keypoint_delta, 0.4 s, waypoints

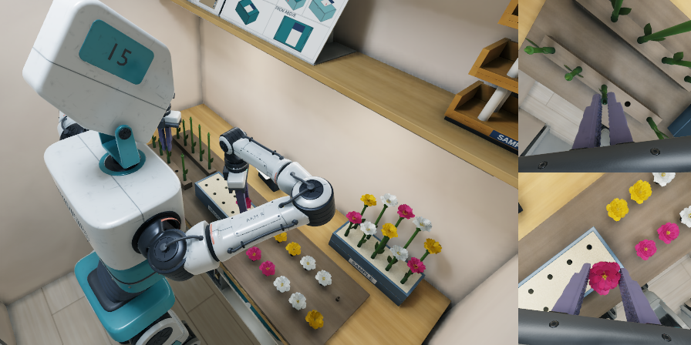R 21 768 668, 17 98 -1, -8 1 -100, 45. L -306 819 997, 0 100 0, 100 0 -7, 11. Base. Camera 945, 6 68 73, 100 -9 0

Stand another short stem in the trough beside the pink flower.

R500486500499501488501500508 L499500500498499500507500499 B499500500
